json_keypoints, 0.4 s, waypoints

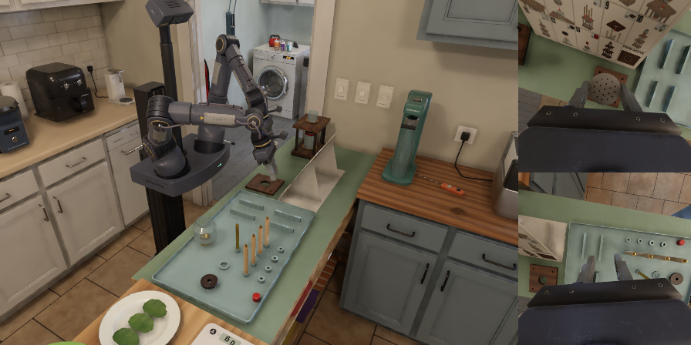R 603 -181 1137, 35 10 -93, 26 -97 0, 36. L 423 144 1085, 37 8 -93, 25 -97 1, 57. Base. Camera 1093 -1195 1817, -41 75 -51, 87 49 2
{"right": {"points": [560.3, -192.3, 1249.0, 595.4, -154.0, 1137.3, 609.8, -207.7, 1137.2]}, "left": {"points": [379.7, 134.1, 1195.9, 432.9, 106.8, 1085.0, 414.0, 181.1, 1084.1]}, "base": [0.0, 0.0, 0.000]}

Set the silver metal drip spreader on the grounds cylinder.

{"right": {"points": [560.3, -191.9, 1249.0, 595.4, -153.5, 1137.3, 609.8, -207.3, 1137.3]}, "left": {"points": [394.1, 277.3, 1221.2, 450.2, 264.2, 1110.2, 420.0, 328.2, 1109.8]}, "base": [-0.1, 0.2, 0.000]}
